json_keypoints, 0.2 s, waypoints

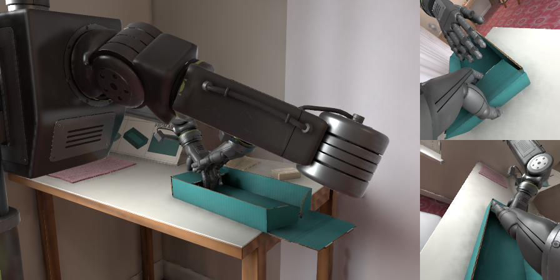R 367 -159 804, -17 8 -98, 40 92 1, 25, tips 46 87 62, 22 121 82, 4 129 85, -15 122 82, -33 103 71. L 461 -45 757, 2 8 -100, 23 97 8, 42, tips 12 -11 104, 18 -67 105, 3 -64 105, -10 -61 102, -23 -86 87. Base. Camera -332 -597 1082, 82 53 -20, 54 -84 -1
{"right": {"points": [386.8, -168.5, 921.5, 357.9, -179.4, 803.4, 376.0, -138.2, 803.7], "thumb": [46.4, 87.2, 62.3], "index": [22.1, 120.5, 81.8], "middle": [3.7, 129.1, 85.5], "ring": [-14.8, 122.0, 81.9], "little": [-33.2, 103.4, 71.2]}, "left": {"points": [459.0, -54.5, 876.5, 468.6, -15.1, 759.5, 454.3, -75.0, 754.4], "thumb": [12.3, -11.5, 104.3], "index": [17.8, -67.3, 104.9], "middle": [3.3, -64.4, 105.1], "ring": [-10.0, -61.5, 102.1], "little": [-22.9, -86.4, 86.6]}, "base": [0.0, 0.0, 0.000]}

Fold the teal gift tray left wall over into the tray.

{"right": {"points": [381.2, -148.3, 923.6, 342.0, -154.2, 808.1, 361.7, -113.7, 808.2], "thumb": [46.5, 87.1, 62.4], "index": [22.0, 120.6, 82.0], "middle": [3.6, 128.6, 85.6], "ring": [-14.8, 122.3, 82.2], "little": [-33.2, 103.4, 71.3]}, "left": {"points": [459.8, -54.7, 873.6, 468.6, -16.3, 756.6, 455.3, -73.1, 751.6], "thumb": [12.5, -14.8, 104.2], "index": [17.6, -67.5, 105.8], "middle": [3.3, -64.3, 105.1], "ring": [-10.1, -61.5, 102.1], "little": [-23.3, -85.3, 87.6]}, "base": [-0.2, 0.1, 0.000]}
